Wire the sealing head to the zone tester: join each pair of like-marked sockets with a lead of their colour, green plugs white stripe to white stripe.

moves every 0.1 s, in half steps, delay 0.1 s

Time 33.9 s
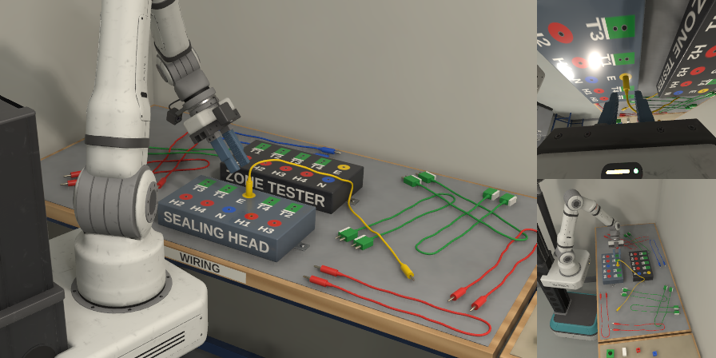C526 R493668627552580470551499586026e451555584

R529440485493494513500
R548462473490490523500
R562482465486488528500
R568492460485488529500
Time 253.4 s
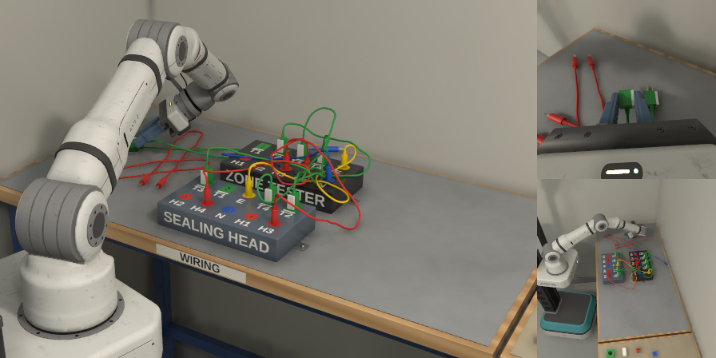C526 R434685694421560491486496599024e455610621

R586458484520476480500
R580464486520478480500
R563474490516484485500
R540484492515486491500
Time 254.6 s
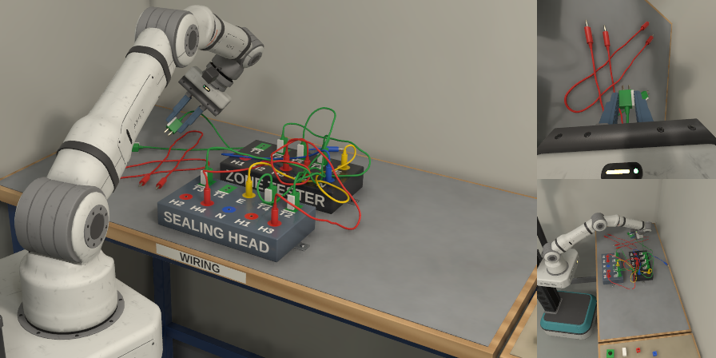C526 R455675691435575488425437517024e461603615

R499498498561432511500
R502498499559434510500
R512494499539456505500
R528488496520478497500
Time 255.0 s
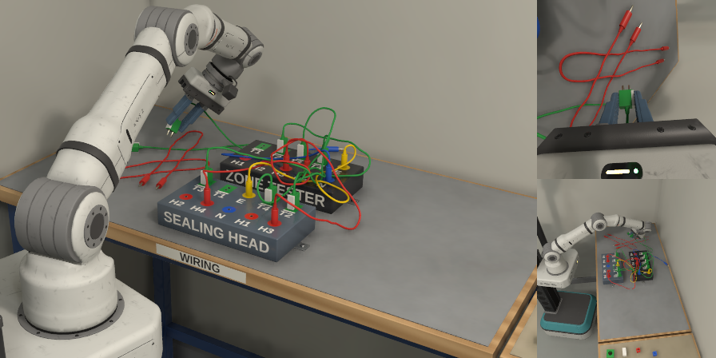C526 R455675690435575489436438455024e460602615

R548476493517488489500
R568468490523486484500
R580462489528486484500
R584460488531486484500
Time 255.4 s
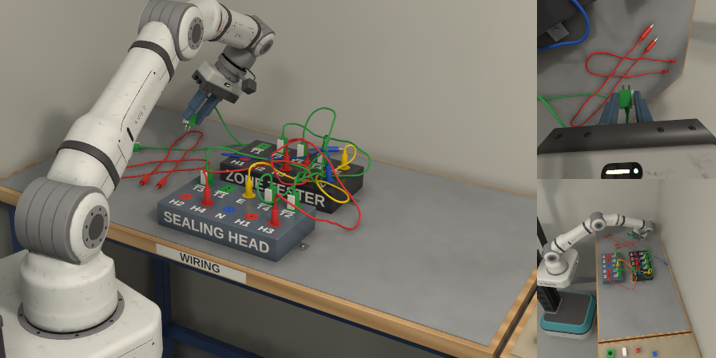C526 R466669689442581494437451440024e463598612

R585460490532486486500
R585456490535486486500
R585458490534486489500
R584458491534488492500
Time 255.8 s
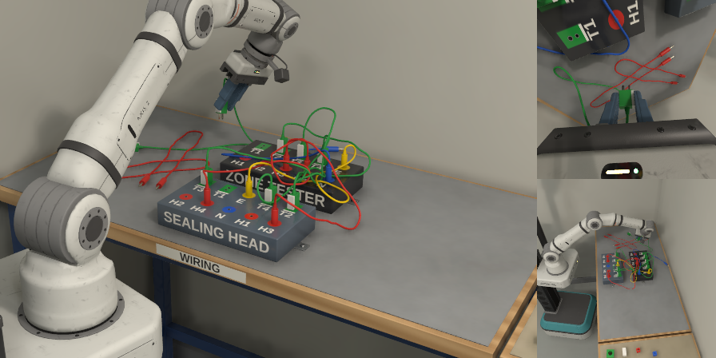C526 R484661686451587509440474425024e467591604

R581464493535488493500
R575476493533488497500
R558508493526490498500
R542544495517494499500
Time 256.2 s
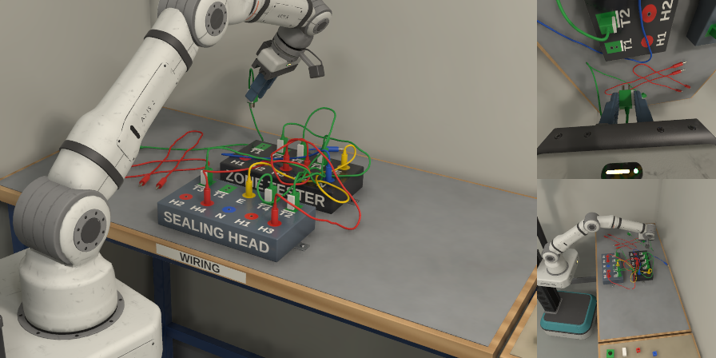C526 R501655684453585525447495416024e474587597

R520574500510496500500
R507586500
R500572500
R499546498
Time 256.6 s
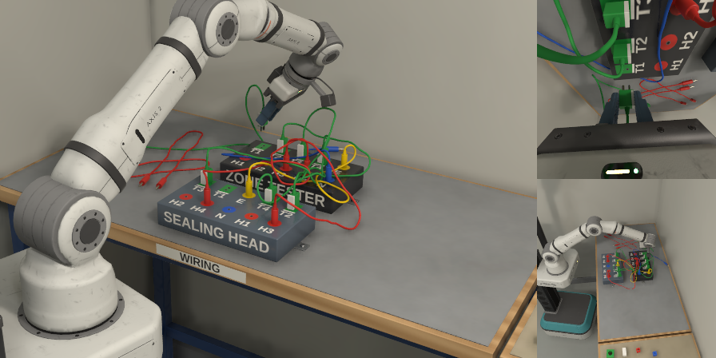C526 R505670684452583529449500414024e478592597

R499522498
hold
hold
hold
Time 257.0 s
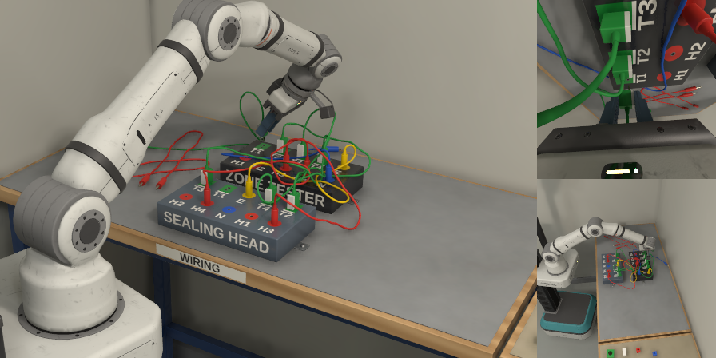C526 R505674684453583529449501414024e479594599

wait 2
R500504500
R503510500
R503514500
R502512499
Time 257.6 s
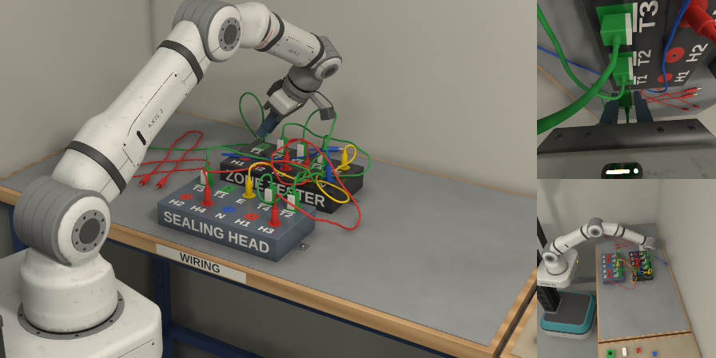C526 R505676684452583529449501414024e479594599

R499510498
R499508498
R500508500
R500508500
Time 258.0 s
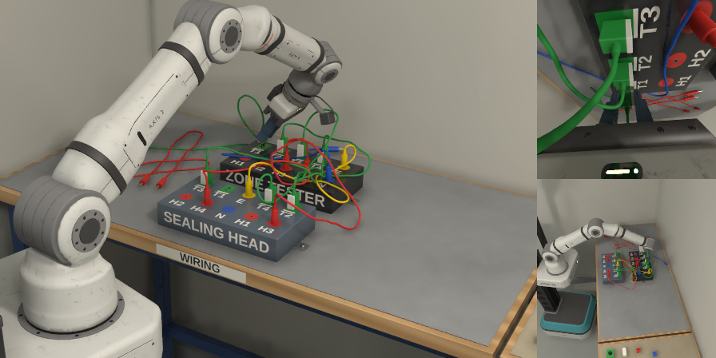C526 R505678684452583529449501414024e480595599

hold
hold
hold
hold
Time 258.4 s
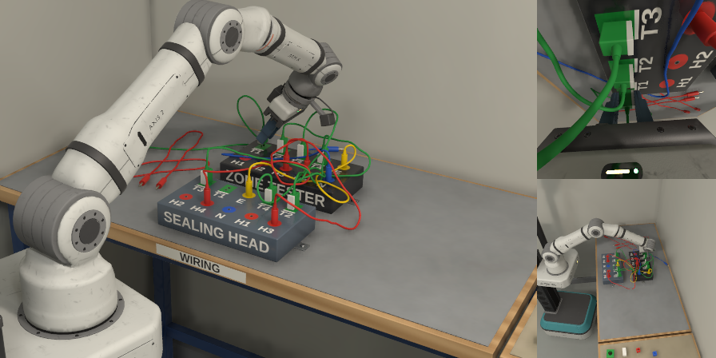C526 R505678684452583529449501414024e480595599

R500504500
R500512500
R499522498
R497526500
R496528501
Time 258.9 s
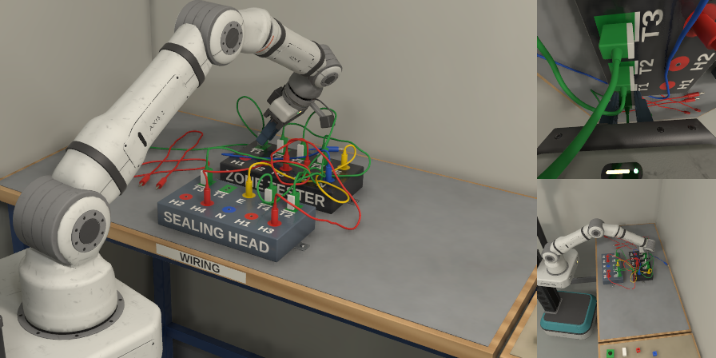C526 R505680684452583529449501414024e480596600

R496524501
R496520501
R498508501
R500498500
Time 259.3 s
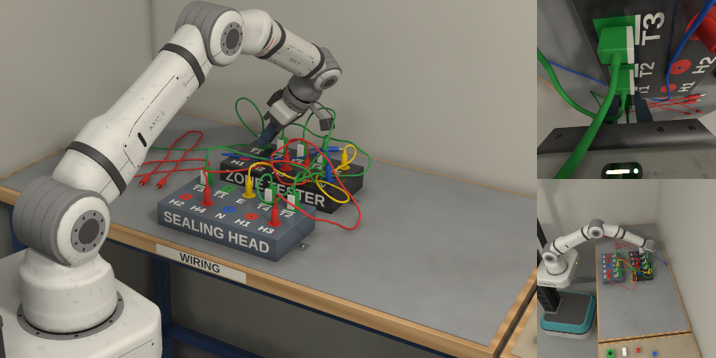C526 R505681684452583530449502414024e480596600

R500496500
hold
hold
R500500500
R500504500500500500516
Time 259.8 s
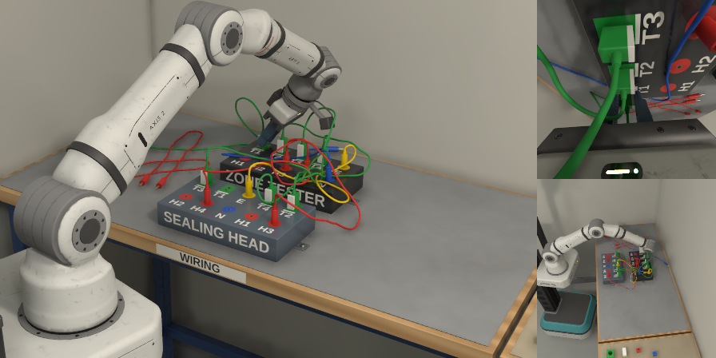C526 R505681684453583529449501414024e480596600

hold
hold
hold
R499500498
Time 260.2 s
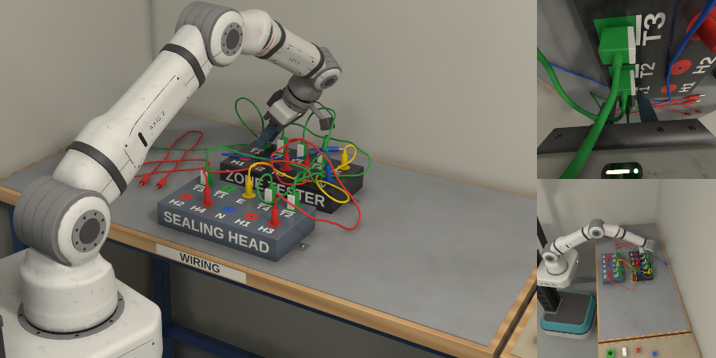C526 R505681684453583529449501414038e480596600

hold
hold
hold
R510484493
R519468488
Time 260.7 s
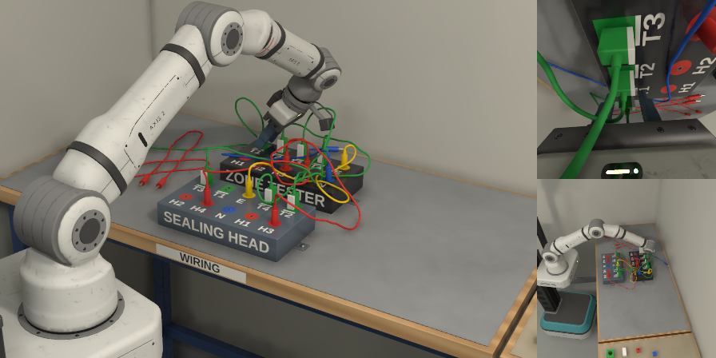C526 R505681684453583529449501414040e480596600

R526454485
R526452485
R525458486
R520468487
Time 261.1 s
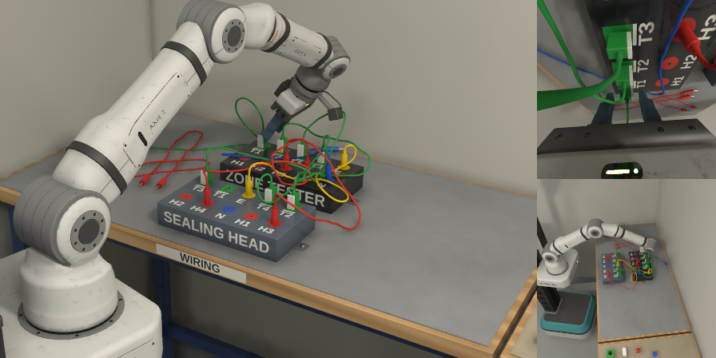C526 R509673681453583529449501414040e481594597

R511482494
hold
hold
hold
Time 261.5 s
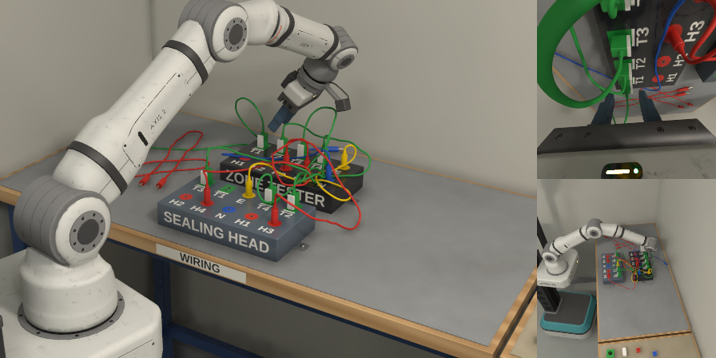C526 R512669680453583529449501414040e482593596

R500482500500500500484
R499464498500502500500
R493448498496504498500
R485446494490508497500
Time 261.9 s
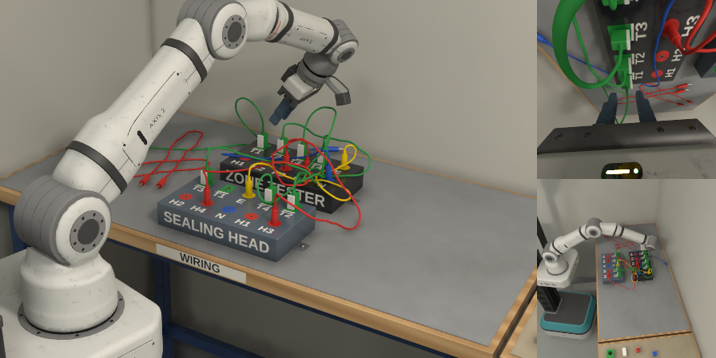C526 R512664680453583529448500415025e482592595

R474460492482514493500
R463478488474518490500
R457492487470520488500
R456498489469522486500
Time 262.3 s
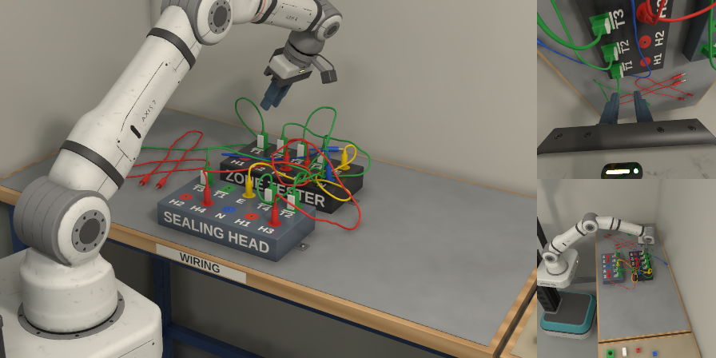C526 R506657678460589521439492421024e476585594

R456500486467524487500
R455498484467524487500
R455500484469522486500
R456500486470522488500
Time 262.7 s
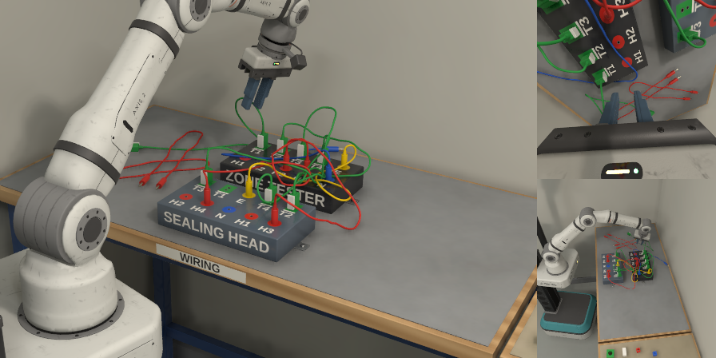C526 R497657675471596506425481436024e467581595

R453500485470522488500
R455504484467524487500
R453506485467524487500
R453512485469522489500
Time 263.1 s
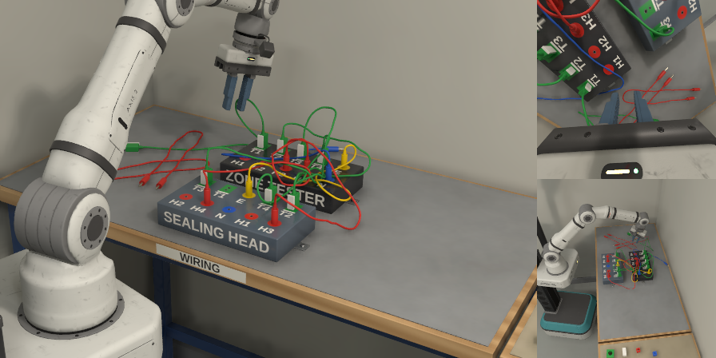C526 R487657672480597488414477455024e460580597

R453514485470522488500
R455518484469522486500
R452518484469524486500
R452520484469524489500
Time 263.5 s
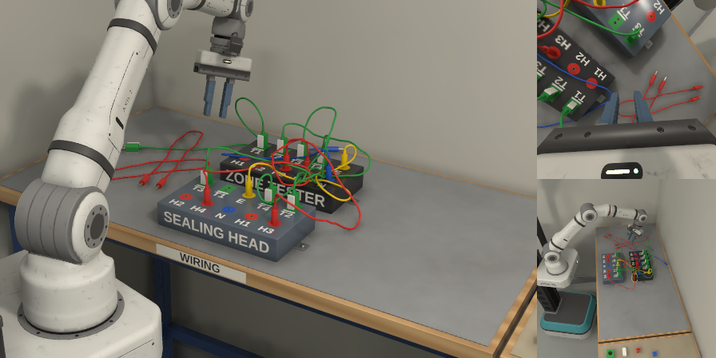C526 R477661669485594469406477475024e455582602

R452518484469522489500
R453518485470522488500
R452518487469522486500
R451516485469524486500
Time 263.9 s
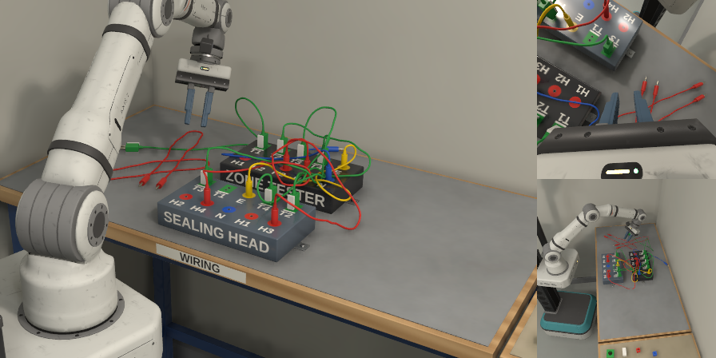C526 R467665666486587452402483496024e451587608

R451518485469524489500
R451518485469524489500
R453524485470522488500
R459532489474520490500
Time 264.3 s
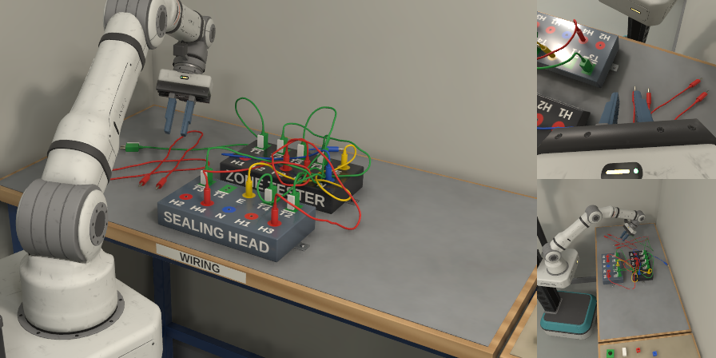C526 R457669663484575436402493517024e447595614

R470552490482514493500
R484570492490506497500
R492566493
R496546495
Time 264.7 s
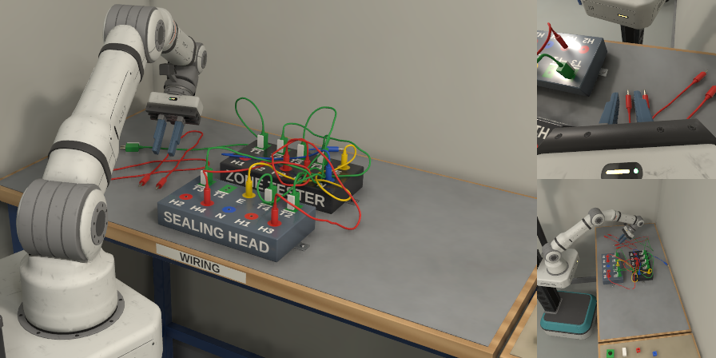C526 R451681661482568429403500525024e445603620

R499522496
hold
R500500500
hold
R500502500500502500500
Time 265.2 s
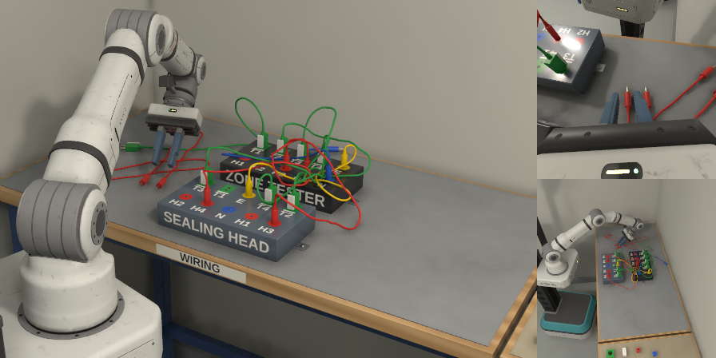C526 R451685661482568429403500525024e445605621

R499516496
R498528491502504499500
R497534490
R497530490
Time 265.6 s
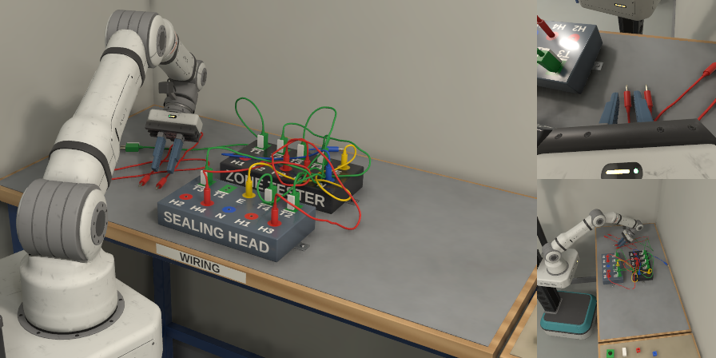C526 R451689660480568430404500527024e446605621

R498526494
R498518497
R499514498
R500510500
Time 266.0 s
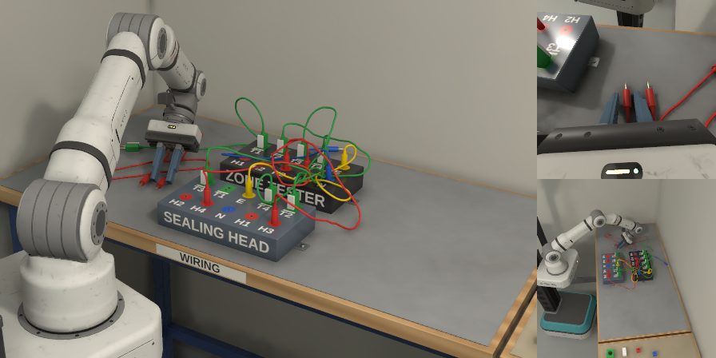C526 R450694659480569430404500527024e446607622

hold
hold
R500504500500500500476
hold
hold
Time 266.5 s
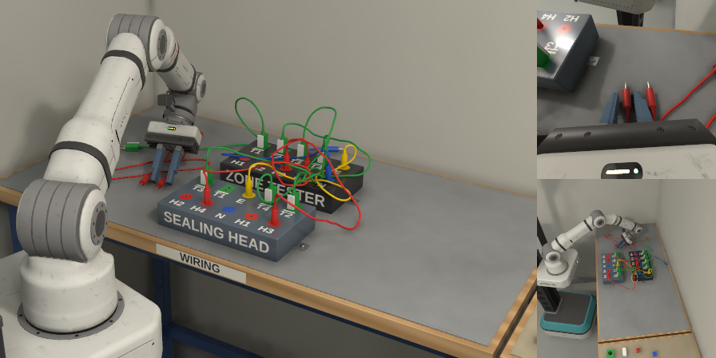C526 R450695659480568430404500527024e446607622

hold
hold
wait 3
R500488500
R500466500
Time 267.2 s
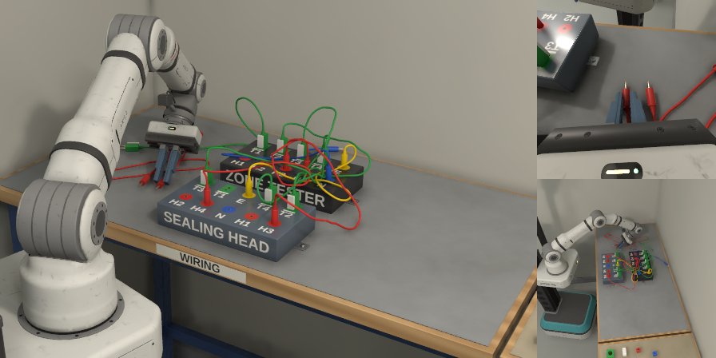C526 R451695659480568430404500527011e446608622

R500432500
R500408500
R504402499503504498500
R510412500508506497500
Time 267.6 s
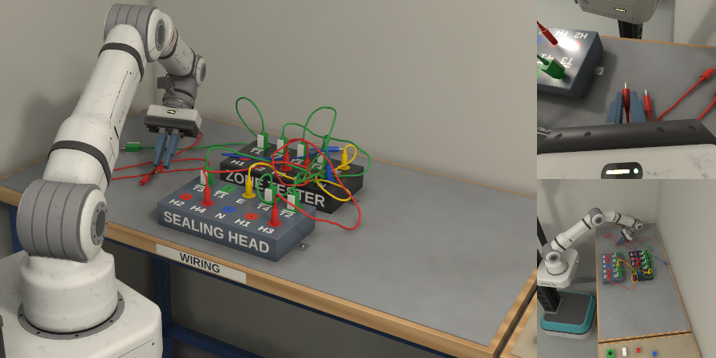C526 R451682659480569430404500527011e445601619

R520436503516512495500
R526458505525518493500
R532472506530522490500
R535476506532522486500
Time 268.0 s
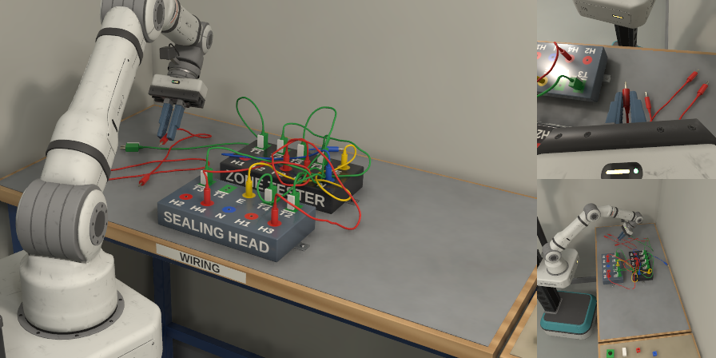C526 R454668659478577440406500535011e447589611

R536478508531522484500
R536478508531522484500
R538478506531522484500
R538476506529520482500
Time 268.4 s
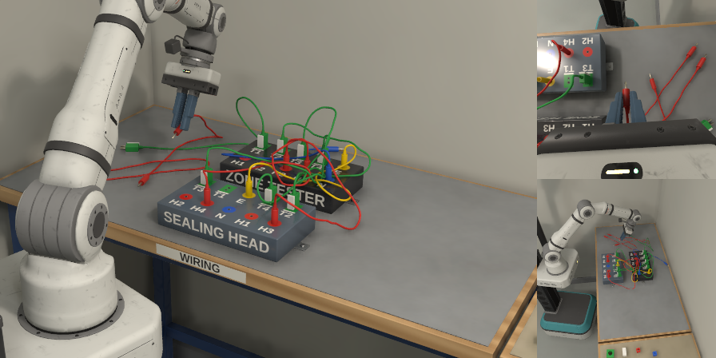C526 R462664660479590462413500550011e449578600

R540478507528522481500
R540482507527522479500
R542486505526522478500
R541488504524522476500
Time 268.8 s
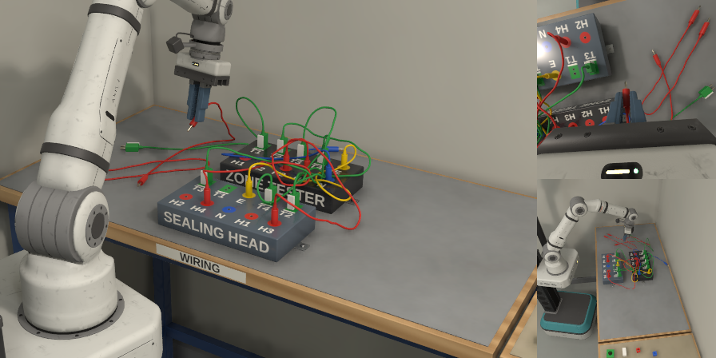C526 R470659662487598485422500563011e448569589

R541490504524522476500
R541492504523522474500
R544492504523522474500
R544490504522522473500
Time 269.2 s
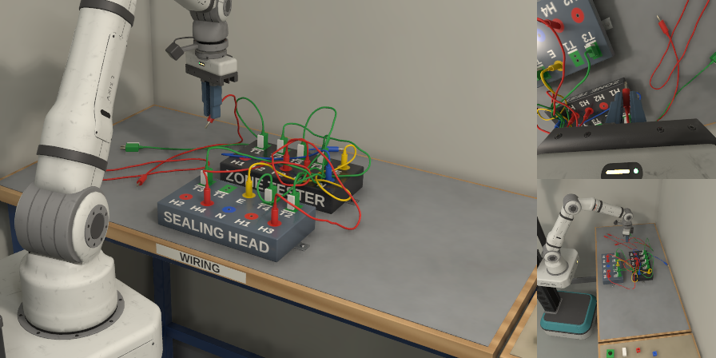C526 R479657663504600503434500575011e446563581

R544488501521522471500
R544490501518522471500
R544490501518522471500
R544490501518522471500
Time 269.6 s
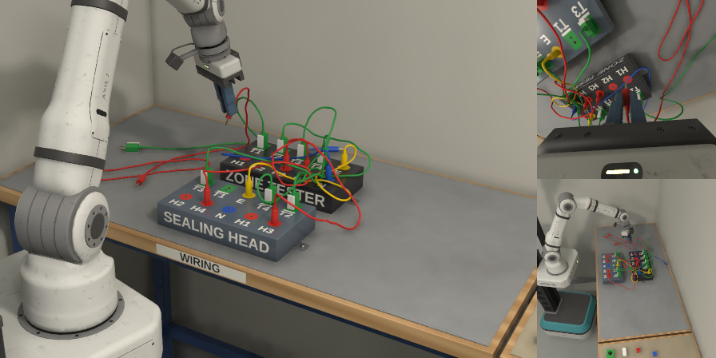C526 R488655663525596515447500585011e444560576

R544486499517522469500
R544488499514524469500
R544490499511524469500
R544498499511522469500
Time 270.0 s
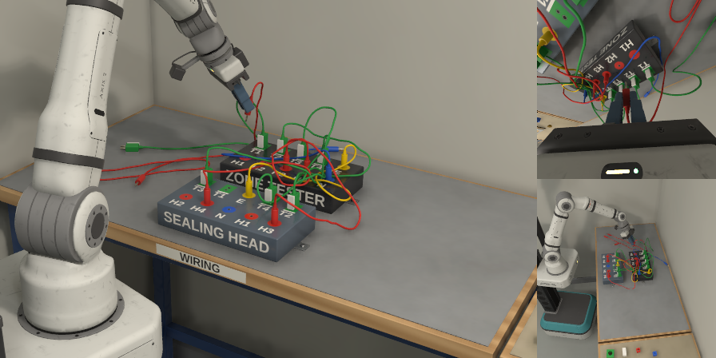C526 R498653663547586520461500592011e443559574

R536518498509518473500
R526546498505514481500
R514574499503508490500
R507588500
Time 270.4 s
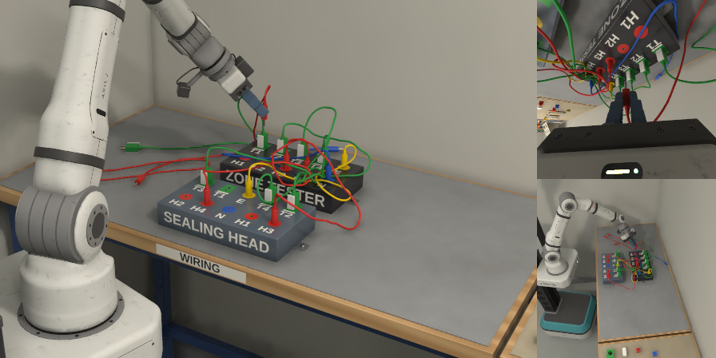C526 R505657663565574517474500597011e443562579

R500576497
R499552498
R499524498
hold
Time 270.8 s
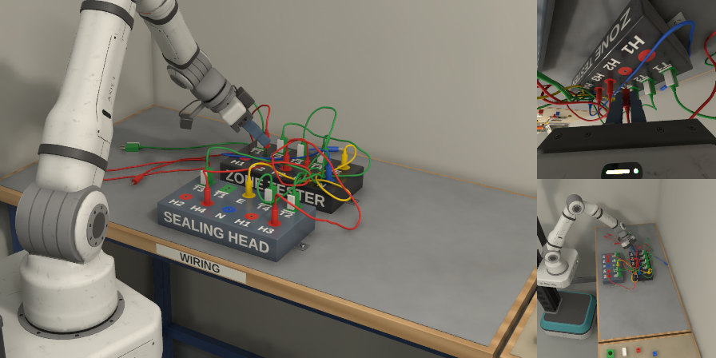C526 R506672663566573517475500597011e446567587

hold
hold
hold
R498506501
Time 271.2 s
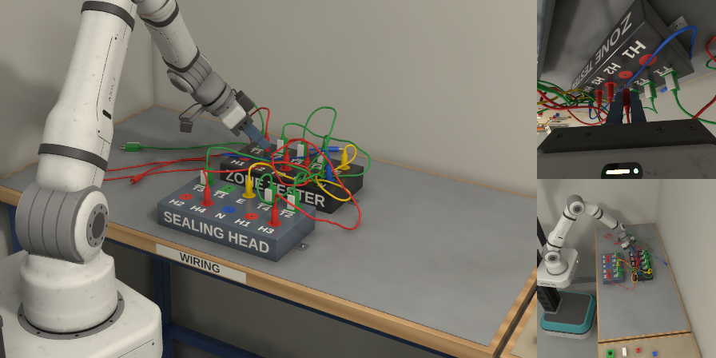C526 R506673662566573517475500597011e446567588

R498514501
R498514501
R500510500
R500508500
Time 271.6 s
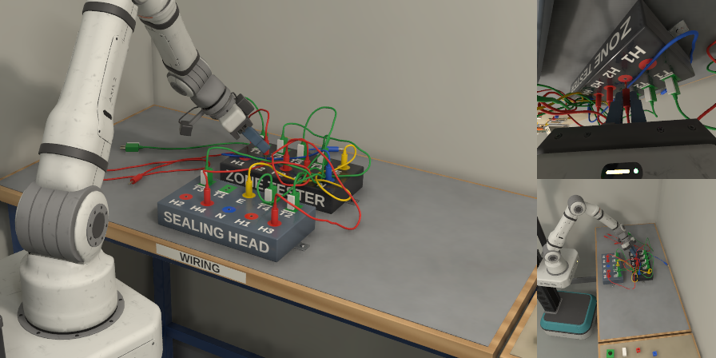C526 R506675663566573517475500597011e446568589

R500510500
R500510500
R500508500
R500506500
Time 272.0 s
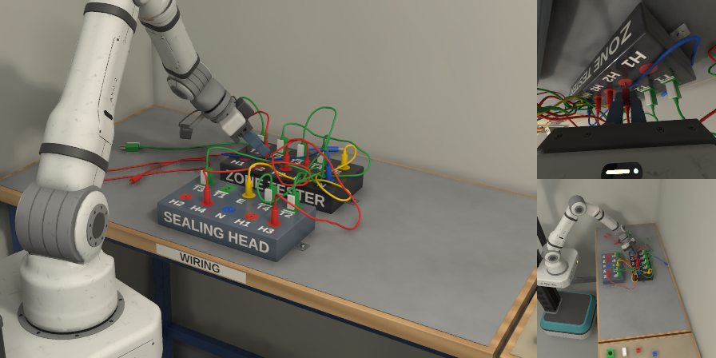C526 R506677663566573517475500597011e447569590

hold
hold
R500502500500500500500
R500510500
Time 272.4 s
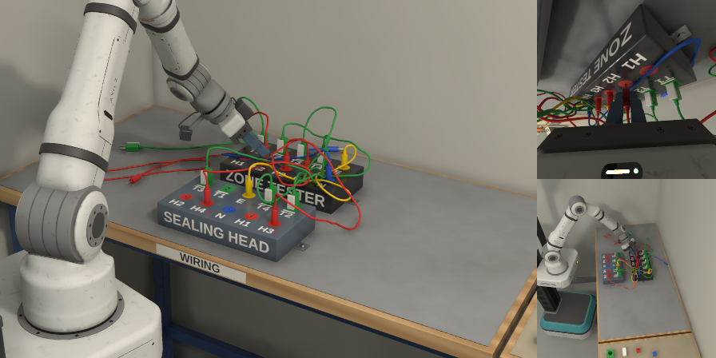C526 R506678663566573517475500597011e447569590

R500522500
R503530500
R504528502
R506530501
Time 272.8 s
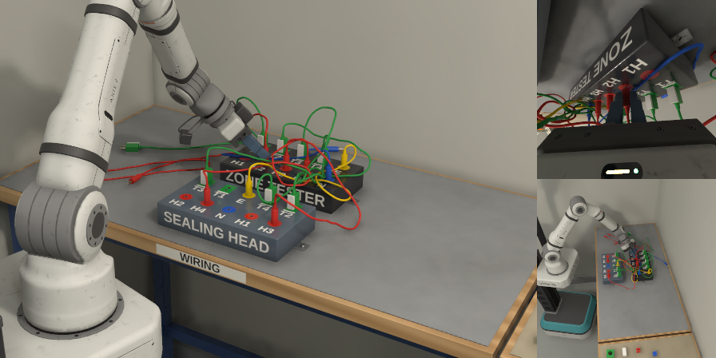C526 R505679663567572517475500597011e447571592

hold
R503514500
R501502502
R500496500
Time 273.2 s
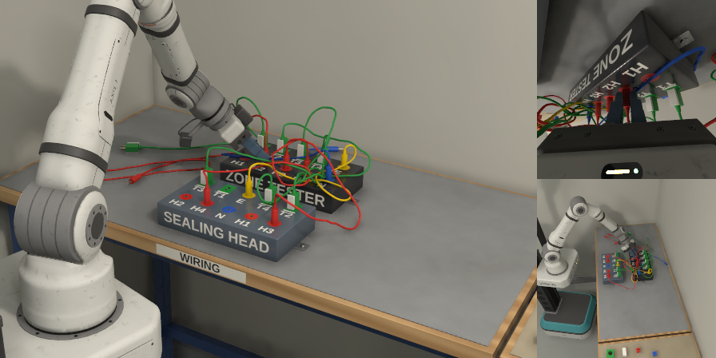C526 R506680663567572517475500597011e447571592

hold
hold
R500500500
R500506500500500500515
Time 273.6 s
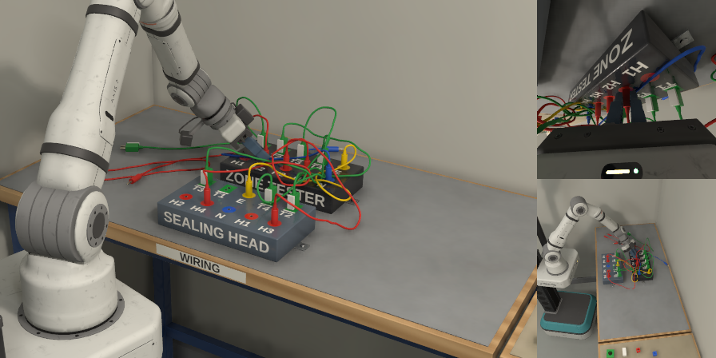C526 R506680663566573517475500597011e447571592

hold
R500506500
hold
hold
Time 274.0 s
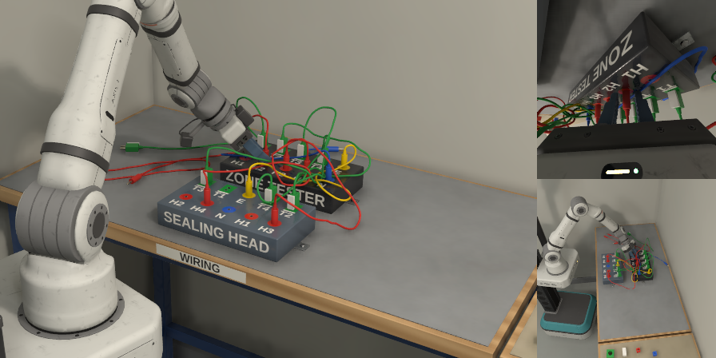C526 R506681663566573517475500597026e447571592

hold
R490482497
R481462495
R471436492
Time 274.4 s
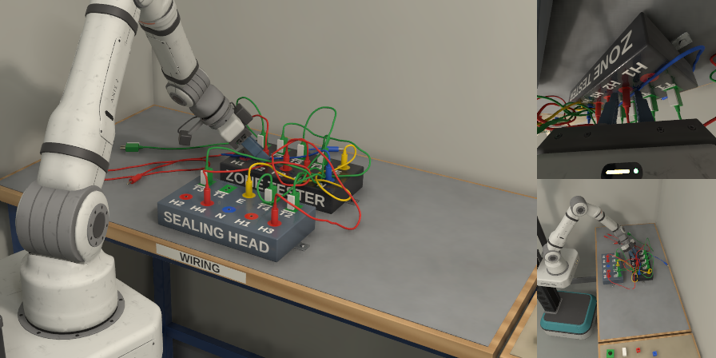C526 R504679663566573517475500597026e447570592

R470420493
R474414495498500501500
R478422497495498506497
R474446502488494514500
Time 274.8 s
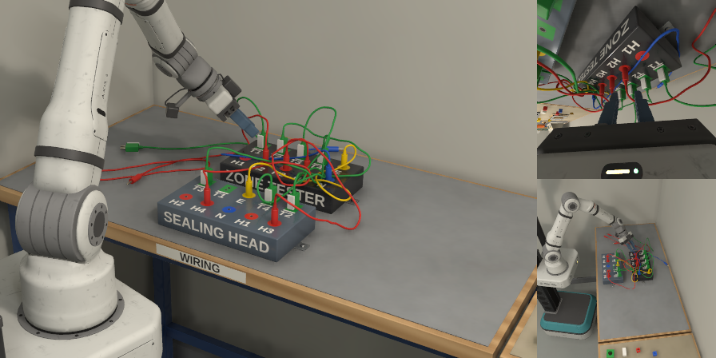C526 R499663661565574517475501597026e442563582

R464472505483488521500
R455494507480486526500
R452506507476486528500
R452512507476484528500
